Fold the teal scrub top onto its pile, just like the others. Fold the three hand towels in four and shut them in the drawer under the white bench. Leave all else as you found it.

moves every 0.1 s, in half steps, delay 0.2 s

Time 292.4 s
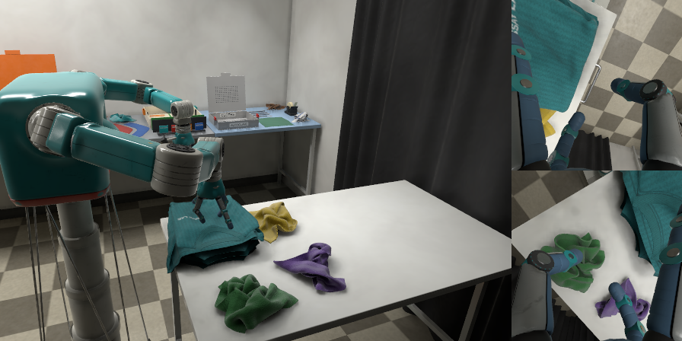C523 R474640502500600501573499568045t500471623i594500610m500529623r404500608e469573433 L428640611500600501400500495045t500530623i590500614m500471623r404500608e372581657

L503496493
hold
L494494493
hold
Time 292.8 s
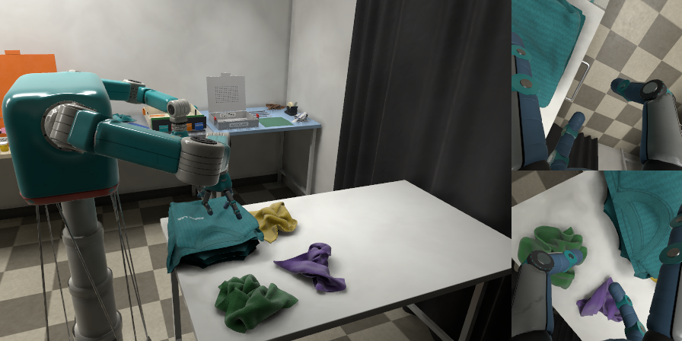C523 R475640501500600500576500566045t500471623i594500610m500529623r404500608e465573429 L433640611500600500400500499045t500530623i590500614m500471623r404500608e380581658

R503498503 L502500505 B502500500 E500504
R501500496 L507498498500502500500 E500518
R498502478500504500500 L515494484500504500500 E500532
R498498487500504500500 L501496490500502500500 E500534
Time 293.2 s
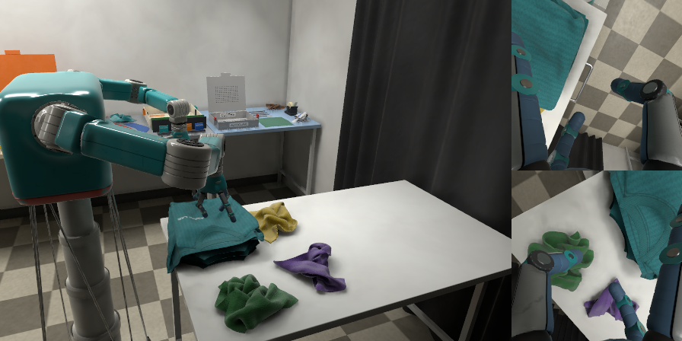C523 R473640499500600500576500564045t500471623i594500610m500529623r404500608e464573429 L434640610500600500400500501045t500530623i590500614m500471623r404500608e380581658

R495494507500500500500 L490498505
L491498507
R502498501500498500500 L498498499500498500500
hold
